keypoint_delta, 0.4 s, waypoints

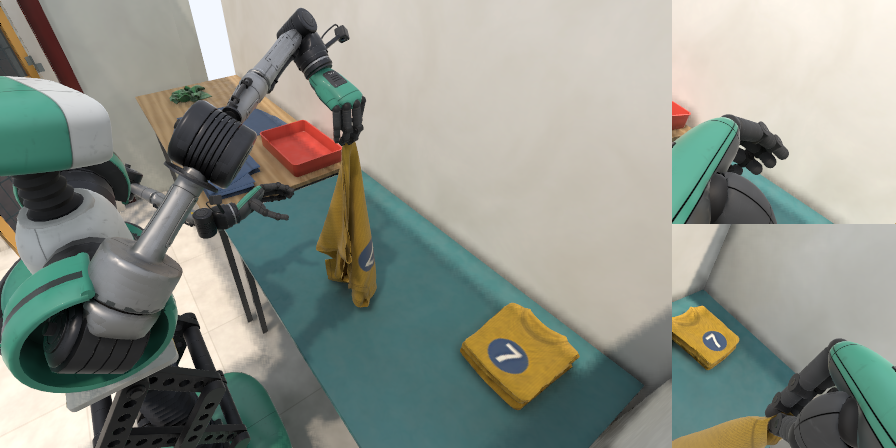R 24 357 683, 10 99 -4, 70 -10 -71, 0, tips 14 42 124, 21 49 125, 5 51 126, -12 47 122, -28 49 109. L -150 615 786, 96 28 -3, -12 32 -94, 70, tips 15 -4 125, 21 -89 125, 4 -90 125, -12 -90 122, -28 -92 108. Base. Camera 1717, -1 66 75, 100 2 0

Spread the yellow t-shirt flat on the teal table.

R489500501524496519520496517t506536480i497479489m500488493r500501500l500500500 L499490476492540535496492521t499500500i500500500m500501500r500500500l500500501 B500500500
